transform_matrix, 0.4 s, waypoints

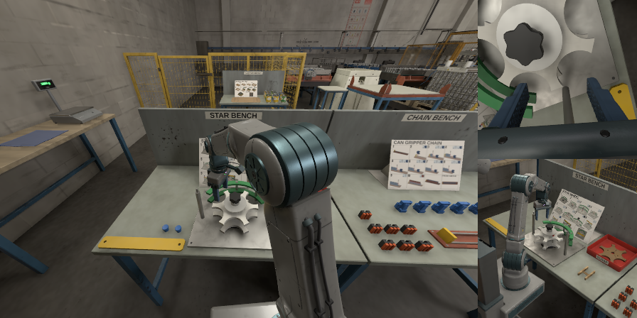R 489 186 207, 0 0 -100, -91 41 0, 68. Base. Camera 12 144 688, 83 -6 -56, -7 -100 0
matrix: -0.413 -0.911 0.002 0.489 -0.911 0.413 0.001 0.186 -0.002 -0.001 -1.000 0.207; gripper: 0.068
base: 0.000 0.000 0.000

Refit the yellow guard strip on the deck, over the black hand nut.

matrix: -0.257 -0.966 0.004 0.446 -0.966 0.257 0.005 0.332 -0.006 -0.002 -1.000 0.193
